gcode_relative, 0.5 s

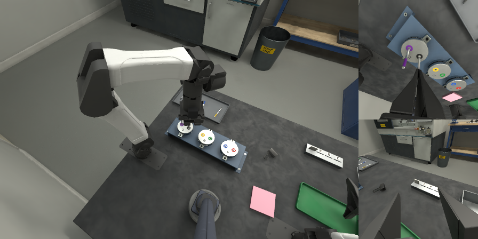R 283 -368 128, 80 53 -27, 58 -80 14, 75. L 221 180 115, -22 -13 -97, 53 -85 -1, 4. Camera -99 36 633, 48 28 -83, 51 -86 0

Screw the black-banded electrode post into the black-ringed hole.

T2 G91 G1 X0.1 Y-0.2 Z-0.3 A0.1 B0.2 C-0.1 S18.8
